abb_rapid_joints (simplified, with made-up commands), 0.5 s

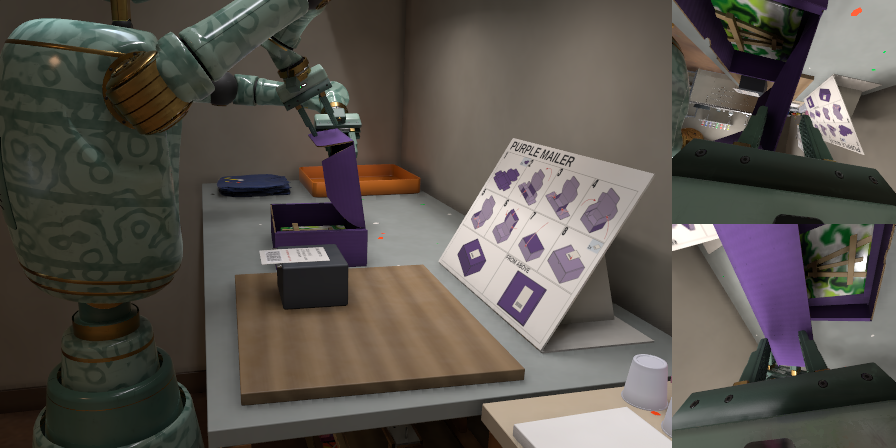R joints 134 8 -111 104 -112 81 0, 492 14 1098, 50 1 -87, -82 33 -47, 40. L joints 95 26 -93 61 -59 87 -112, 560 47 1029, -26 -80 -54, 95 -32 1, 45. Torso joints 310. Base. Camera -115 -1203 1237, 45 85 -26, 89 -46 1
T_ROB_R: MoveAbsJ [134.3,7.9,-111.0,103.8,-111.9,81.1,0.4], v10, fine, tool0;
T_ROB_R: g_MoveTo 40.1;
T_ROB_L: MoveAbsJ [94.6,26.3,-92.7,61.2,-58.7,86.9,-111.6], v10, fine, tool0;
T_ROB_L: g_MoveTo 45.4;
Set_torso [309.5];
Set_base [0.0,0.0,0.0];

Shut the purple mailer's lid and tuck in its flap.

T_ROB_R: MoveAbsJ [134.1,8.0,-111.2,103.7,-111.9,81.0,0.3], v10, fine, tool0;
T_ROB_R: g_MoveTo 40.4;
T_ROB_L: MoveAbsJ [97.8,26.1,-95.7,49.3,-64.9,93.0,-119.2], v200, fine, tool0;
T_ROB_L: g_MoveTo 54.7;
Set_base [0.1,0.0,0.0];
